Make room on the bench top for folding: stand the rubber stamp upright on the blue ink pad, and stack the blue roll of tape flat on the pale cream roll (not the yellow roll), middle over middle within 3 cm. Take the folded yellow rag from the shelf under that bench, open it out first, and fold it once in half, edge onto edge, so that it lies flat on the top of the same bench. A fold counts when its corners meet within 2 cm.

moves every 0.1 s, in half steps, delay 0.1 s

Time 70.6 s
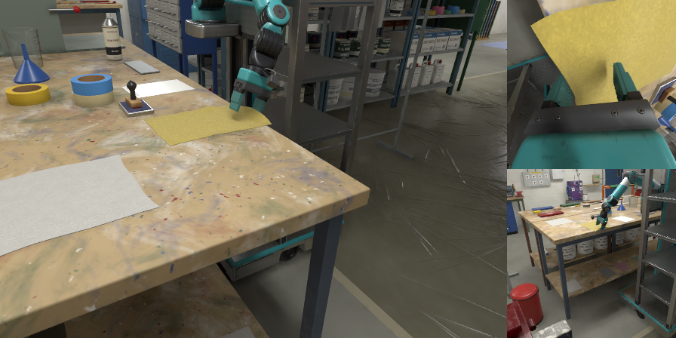C529 R500591489469591473422459453054e500491554

R511500506
R511502506500500500482
R511506506
R511506508500500500490
R513506510
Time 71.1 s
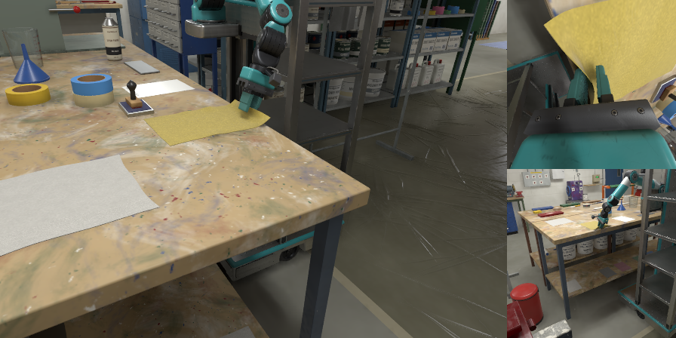C529 R502590490469591473422459453008e501490554

R510506507500500500495
R508506503
hold
R502502501
hold
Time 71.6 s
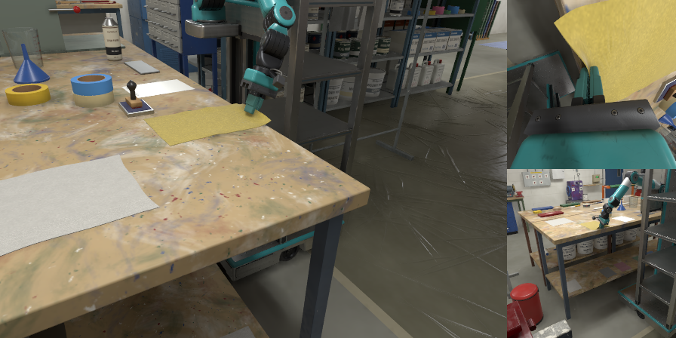C529 R504591491469591473421459453002e503491555

R502500501
hold
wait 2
R494494498507500490500
R489486494513500480500
R483482489516500472500
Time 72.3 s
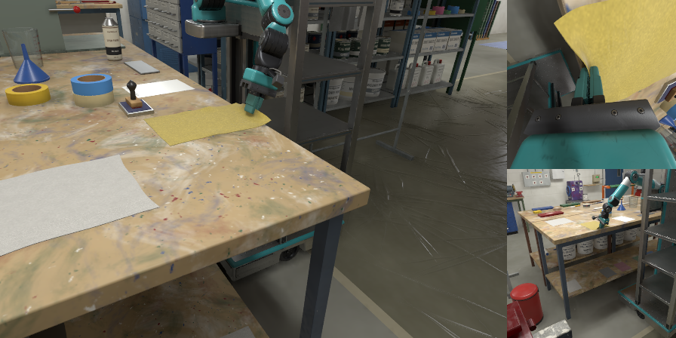C529 R504591491472593476420464452002e501490555

R481478488519500469500
R474474485519500469500
R466468479517500471500
R461468475513500477500
R456468472508500486500
